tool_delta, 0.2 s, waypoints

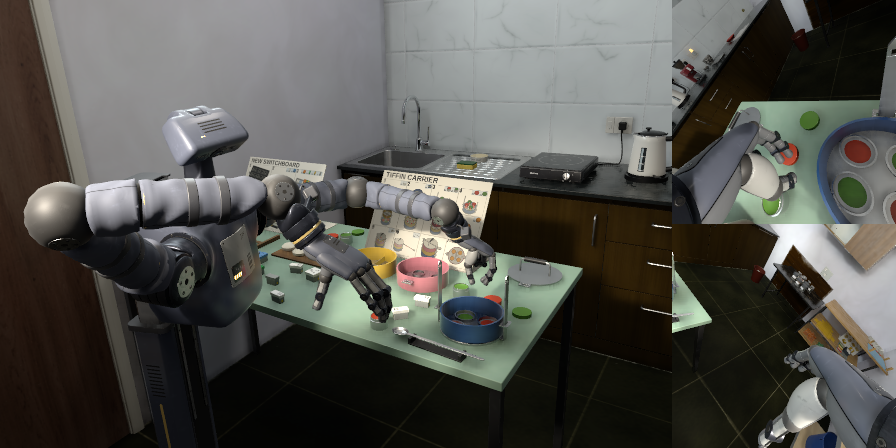R -5 440 825, 0 100 0, 96 0 -28, 96, tips 15 -12 123, 21 106 124, 4 106 125, -13 107 122, -28 104 102. L 349 675 1375, -7 100 -2, -98 -7 -17, 20, tips 15 -30 124, 24 -65 126, 6 -64 125, -10 -40 66, -21 -39 60. Base. Camera 764, -2 33 94, 100 7 0

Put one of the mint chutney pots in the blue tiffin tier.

R500500500500500500500 L455508507500500500501t500500500i500501500m500500500r500500500l500500500 B500500500
